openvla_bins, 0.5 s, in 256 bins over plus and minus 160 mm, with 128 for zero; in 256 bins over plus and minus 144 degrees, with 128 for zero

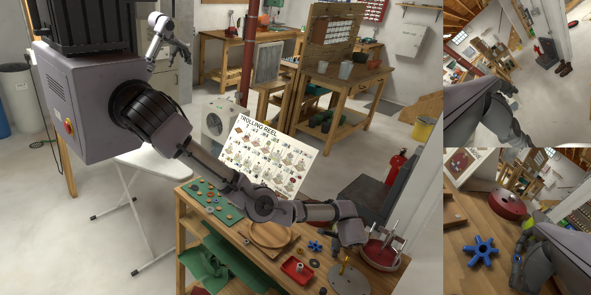R 401 368 1037, -7 86 51, 45 -43 78, 9, tips 15 29 108, 22 62 109, 5 45 63, -12 42 56, -27 39 51. L -208 -419 1445, -7 86 51, -73 30 -62, 96, tips 15 12 123, 26 -105 124, 5 -106 125, -16 -106 122, -40 -102 103. Base. Camera 805, 7 -86 -51

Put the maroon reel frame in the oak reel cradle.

128 128 128 128 128 128 37 128 125 128 128 131 128 128 127 133 128 126 132 128 127 132 128 128 128 128 128 128 255 128 128 128 128 128 128 128 128 128 128 128 128 128 128 128 128 128 128
